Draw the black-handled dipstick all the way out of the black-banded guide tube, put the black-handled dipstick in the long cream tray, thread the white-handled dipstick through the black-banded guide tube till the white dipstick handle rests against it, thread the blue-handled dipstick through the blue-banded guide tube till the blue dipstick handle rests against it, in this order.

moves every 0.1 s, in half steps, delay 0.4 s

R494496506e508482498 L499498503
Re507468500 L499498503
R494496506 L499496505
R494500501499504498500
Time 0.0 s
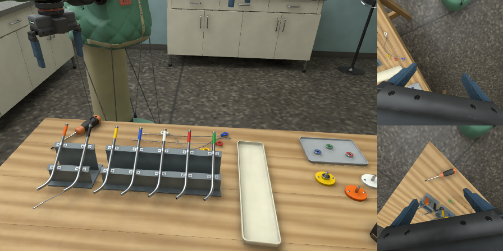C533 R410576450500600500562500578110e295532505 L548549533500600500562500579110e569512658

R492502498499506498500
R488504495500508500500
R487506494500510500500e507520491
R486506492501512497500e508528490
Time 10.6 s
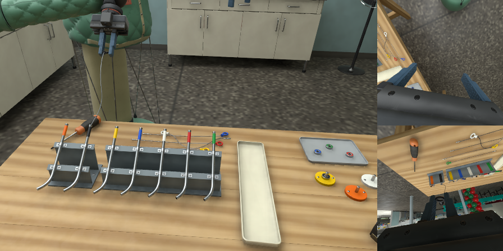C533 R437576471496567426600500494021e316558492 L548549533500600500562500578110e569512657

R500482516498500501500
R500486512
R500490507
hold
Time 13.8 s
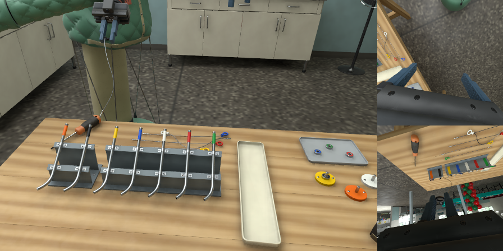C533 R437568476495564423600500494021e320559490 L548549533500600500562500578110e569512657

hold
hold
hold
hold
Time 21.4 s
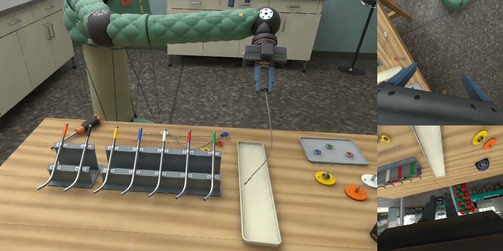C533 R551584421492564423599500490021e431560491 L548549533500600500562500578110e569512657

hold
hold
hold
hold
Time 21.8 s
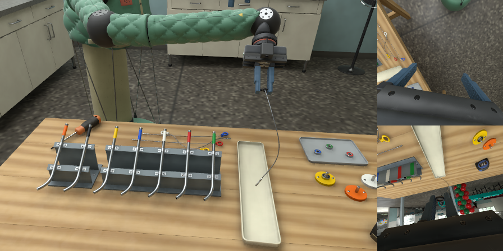C533 R551584421492564423599500490021e431560491 L548549533500600500562500578110e569512657

hold
hold
hold
hold
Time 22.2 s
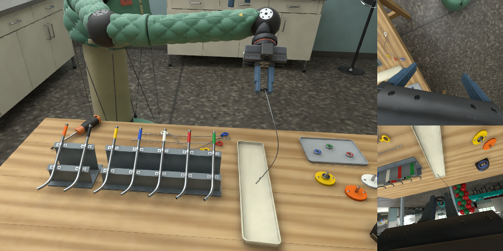C533 R551584421492564423599500490021e431560491 L548549533500600500562500578110e569512657

hold
hold
hold
hold
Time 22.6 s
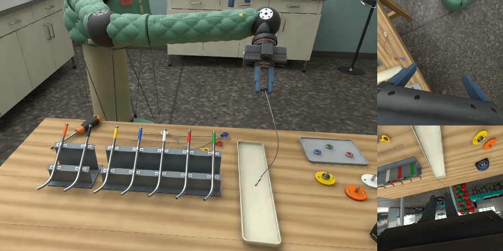C533 R551584421492564423599500490021e431560491 L548549533500600500562500578110e569512657

hold
hold
hold
hold
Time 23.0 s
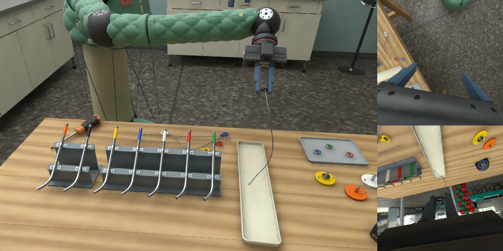C533 R551584421492564423599500490021e431560491 L548549533500600500562500578110e569512657

hold
hold
hold
hold
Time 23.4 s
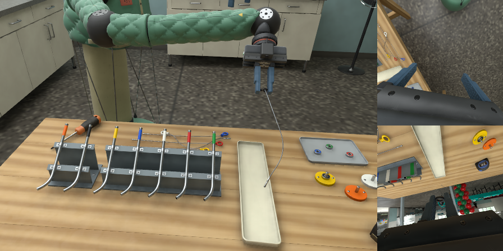C533 R551584421492564423599500490021e431560491 L548549533500600500562500578110e569512657

hold
hold
hold
hold
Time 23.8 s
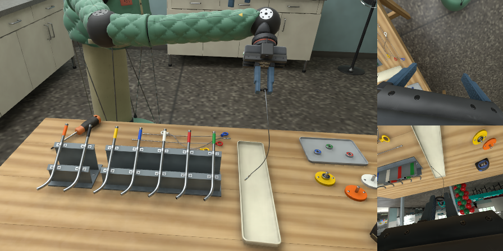C533 R551584421492564423599500490021e431560491 L548549533500600500562500578110e569512657

hold
hold
hold
hold
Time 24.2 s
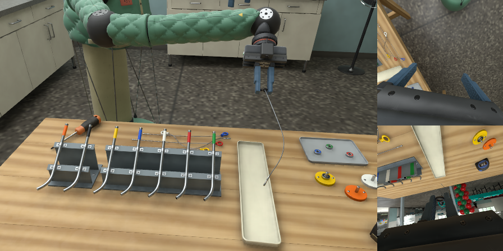C533 R551584421492564423599500490021e431560491 L548549533500600500562500578110e569512657

hold
hold
hold
hold
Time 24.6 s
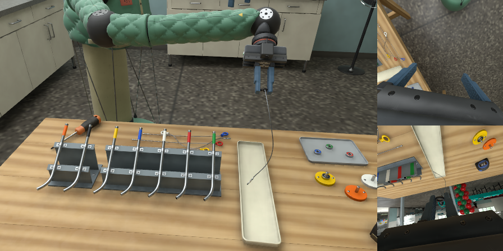C533 R551584421492564423599500490021e431560491 L548549533500600500562500578110e569512657

hold
hold
hold
hold
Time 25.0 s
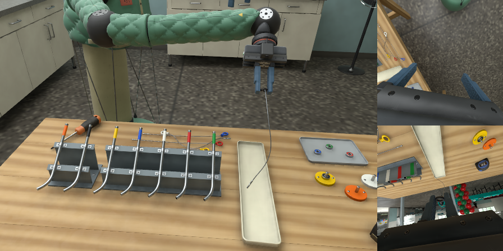C533 R551584421492564423599500490021e431560491 L548549533500600500562500578110e569512657

hold
hold
hold
hold
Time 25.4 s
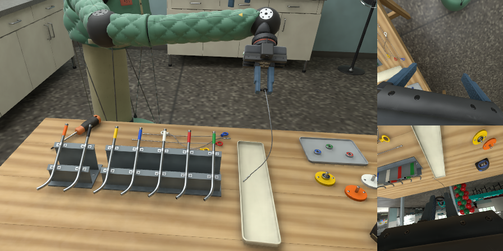C533 R551584421492564423599500490021e431560491 L548549533500600500562500578110e569512657

hold
hold
hold
hold
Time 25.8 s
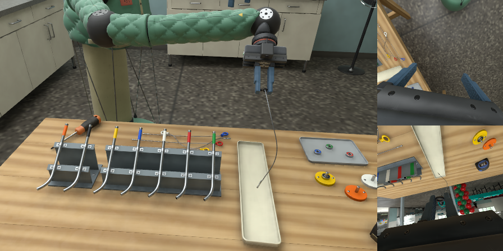C533 R551584421492564423599500490021e431560491 L548549533500600500562500578110e569512657

hold
hold
hold
hold
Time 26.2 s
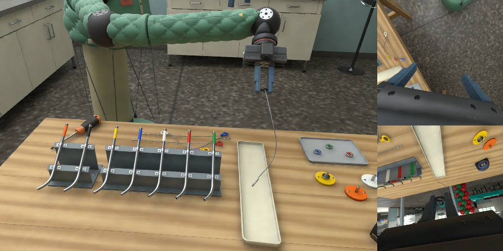C533 R551584421492564423599500490021e431560491 L548549533500600500562500578110e569512657

hold
hold
hold
hold
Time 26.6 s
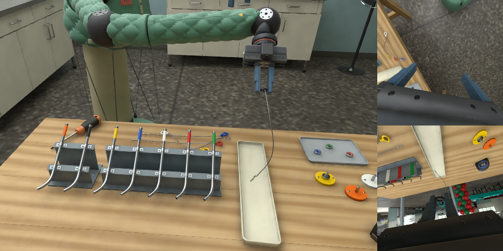C533 R551584421492564423599500490021e431560491 L548549533500600500562500578110e569512657

hold
hold
hold
hold
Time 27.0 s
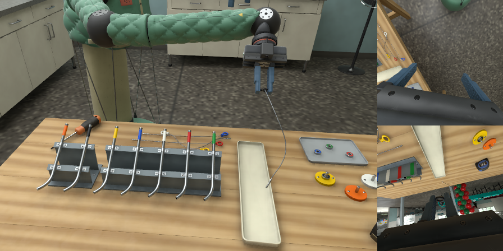C533 R551584421492564423599500490021e431560491 L548549533500600500562500578110e569512657

hold
hold
hold
hold
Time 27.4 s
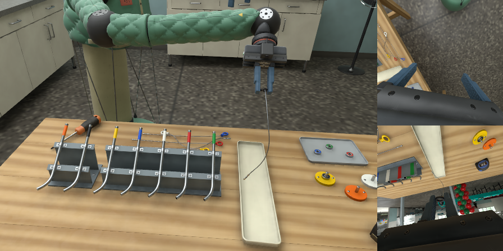C533 R551584421492564423599500490021e431560491 L548549533500600500562500578110e569512657

hold
hold
hold
hold
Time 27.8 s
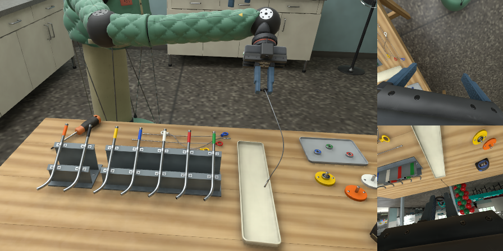C533 R551584421492564423599500490021e431560491 L548549533500600500562500578110e569512657

hold
hold
hold
hold
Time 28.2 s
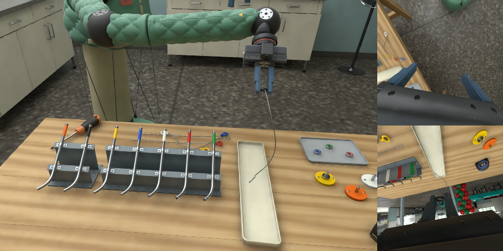C533 R551584421492564423599500490021e431560491 L548549533500600500562500578110e569512657

hold
hold
hold
hold
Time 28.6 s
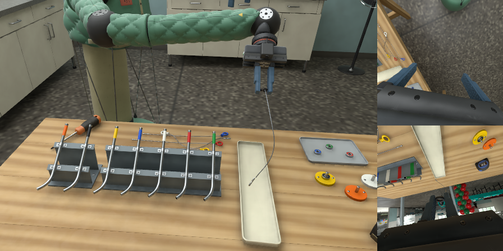C533 R551584421492564423599500490021e431560491 L548549533500600500562500578110e569512657

hold
hold
hold
hold
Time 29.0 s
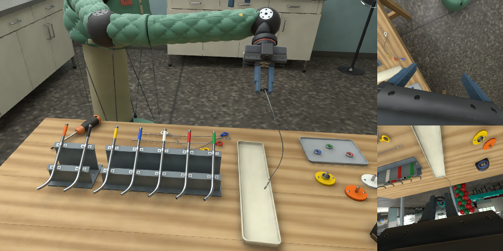C533 R551584421492564423599500490021e431560491 L548549533500600500562500578110e569512657

hold
hold
hold
hold
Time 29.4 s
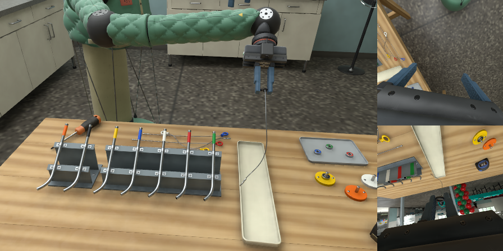C533 R551584421492564423599500490021e431560491 L548549533500600500562500578110e569512657

hold
hold
hold
hold
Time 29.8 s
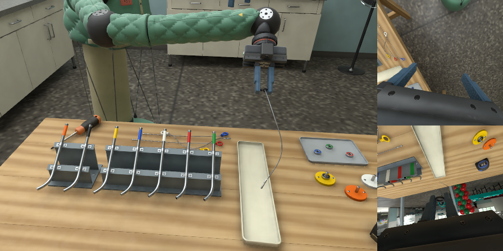C533 R551584421492564423599500490021e431560491 L548549533500600500562500578110e569512657

hold
hold
hold
hold
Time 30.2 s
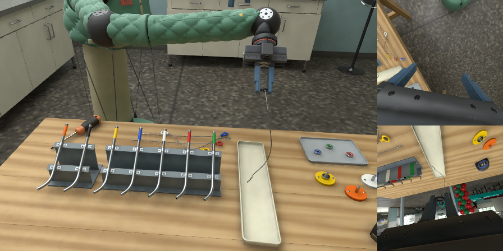C533 R551584421492564423599500490021e431560491 L548549533500600500562500578110e569512657

R500502504
R500512504502498499500
R500524507503496501500
R500534507504494500500
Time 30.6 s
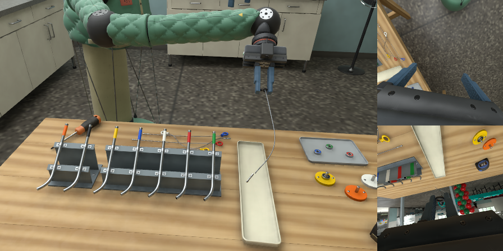C533 R551584421492564423599500490021e431560491 L548549533500600500562500578110e569512657

R502546511506492499500
R500558512509490499500
R499562514510490501500e508534509
R499568514510490501500e511534510
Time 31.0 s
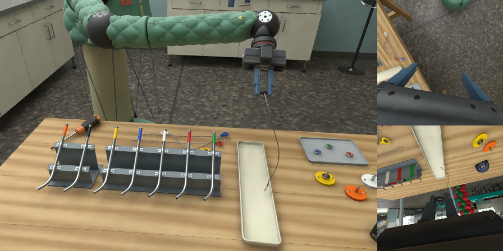C533 R551588422494565424600500492021e430563491 L548549533500600500562500578110e569512657

R501566513509492499500e512534512
R500568516512492500500e514536512
R500566516512492500500e517536513
R502562515512492500500
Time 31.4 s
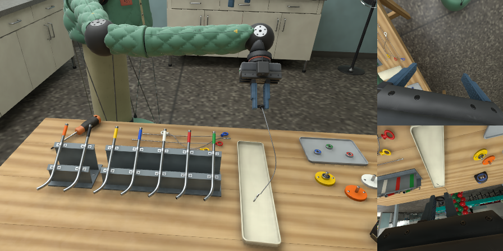C533 R552601424499570428600501499021e427569491 L548549533500600500562500578110e569512657

R501558513512494500500
R501556513512496500500
R500552512510498501500
R499544510507498500500
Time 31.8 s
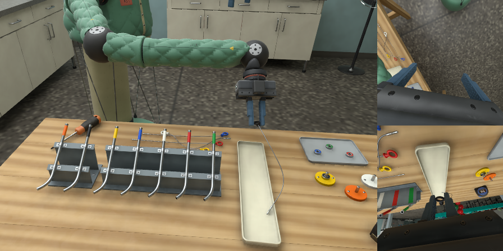C533 R552616426503575434600501505021e426575491 L548549533500600500562500578110e569512657

R498540508509498499500
R497538507509500499500e526516517
R499528505507500500500
R501520506505500501500
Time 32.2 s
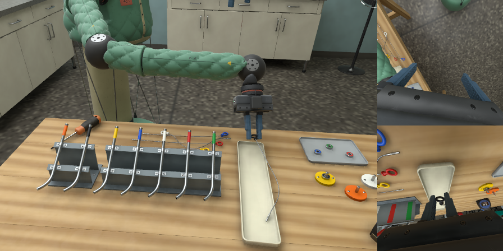C533 R552628428504580440600500507021e426581493 L548549533500600500562500578110e569512657

R500514504
R500508504
R498502504502500499500
hold
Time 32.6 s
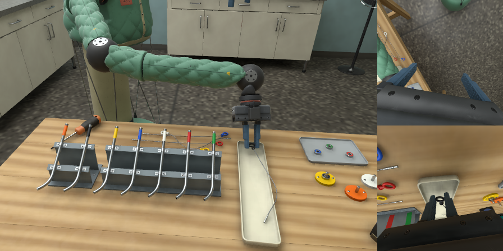C533 R552637429504584445600500508021e427583494 L548549533500600500562500578110e569512657

hold
hold
hold
hold
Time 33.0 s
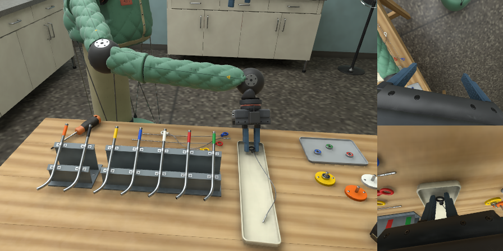C533 R552639429504585447600500508021e427584494 L548549533500600500562500578110e569512657

hold
hold
hold
hold
R499496503498502501500
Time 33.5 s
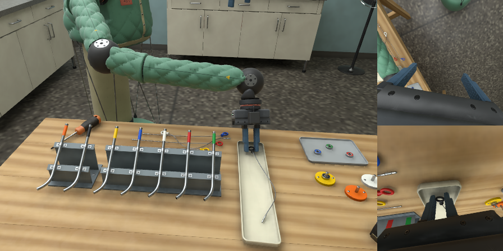C533 R552639429504585447600500508021e427584494 L548549533500600500562500578110e569512657

R498496504498504501500
R498496504500508500500
R495496503500512500500
R496496505500514500500
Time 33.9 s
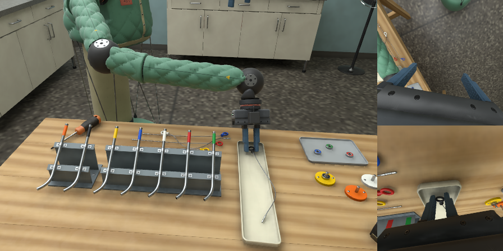C533 R552639429504585447600500507021e427584494 L548549533500600500562500579110e569512657

R495496503500514500500
R497496502500510500500
R497496502500506500500
hold
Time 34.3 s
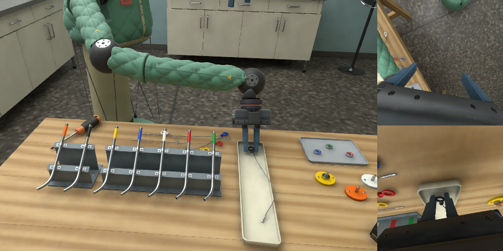C533 R552639429500584446600500501021e429584495 L548549533500600500562500578110e569512657

hold
hold
hold
hold
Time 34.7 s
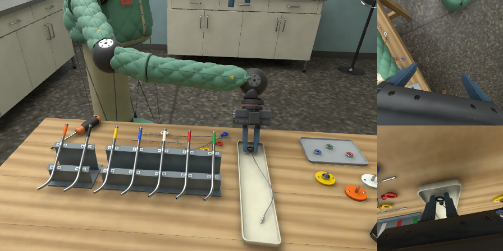C533 R551639429497585447600500494021e430584496 L548549533500600500562500578110e569512657

hold
hold
hold
R500496504500502500500
